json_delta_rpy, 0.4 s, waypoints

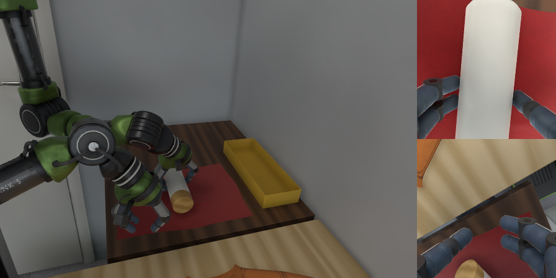R 335 -176 904, 7 16 -98, -91 42 0, 30, tips 0 -24 146, 12 23 147, -12 23 146. L 449 28 851, 9 27 -96, 100 1 9, 53, tips 0 35 145, 12 -35 147, -12 -35 147. Base. Camera 303 -651 1379, 29 83 -48, 95 -29 7

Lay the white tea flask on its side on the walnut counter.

{"right": {"position": {"x": -0.2, "y": 0.5, "z": 0.8}, "rotation": {"roll": 0.1, "pitch": 0.1, "yaw": 0.0}, "grip": 0.23, "thumb": {"thumb_x": 0.0, "thumb_y": 0.5, "thumb_z": 0.1}, "index": {"index_x": 0.0, "index_y": -0.5, "index_z": 0.4}, "middle": {"middle_x": 0.0, "middle_y": -0.3, "middle_z": 0.6}}, "left": {"position": {"x": 0.4, "y": -0.3, "z": -13.1}, "rotation": {"roll": -0.2, "pitch": -0.1, "yaw": 0.0}, "grip": 0.29, "thumb": {"thumb_x": 0.0, "thumb_y": -17.4, "thumb_z": -3.7}, "index": {"index_x": 0.0, "index_y": 15.8, "index_z": -2.8}, "middle": {"middle_x": 0.0, "middle_y": 14.8, "middle_z": -2.8}}, "base": {"forward": 0.2, "left": -0.1, "turn_left": 0.0}}
